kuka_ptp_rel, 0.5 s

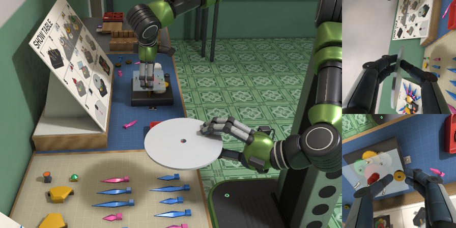R joints -27 19 57 -30 -102 -50, 498 -70 83, 0 1 -100, 21 98 1, 23, tips 0 -21 145, 12 18 146, -12 20 146. L joints 67 -13 77 61 -80 -115, 384 336 177, 88 -45 17, 15 -8 -98, 0, tips 0 9 144, 12 -7 146, -12 -6 145. Torso joints 825. Base. Camera 528 928 625, -9 -83 -56, -100 9 2

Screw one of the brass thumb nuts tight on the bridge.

R: PTP_REL {A1 0.35, A2 -11.88, A3 15.65, A4 -2.59, A5 34.23, A6 -49.77}
R: GRIP(27.2)
R: SET_thumb({thumb_x 0.0, thumb_y -1.9, thumb_z 0.0})
R: SET_index({index_x 0.0, index_y 1.1, index_z -0.2})
R: SET_middle({middle_x 0.0, middle_y 1.1, middle_z 0.0})
L: PTP_REL {A1 -0.07, A2 0.05, A3 -0.06, A4 0.01, A5 0.07, A6 0.03}
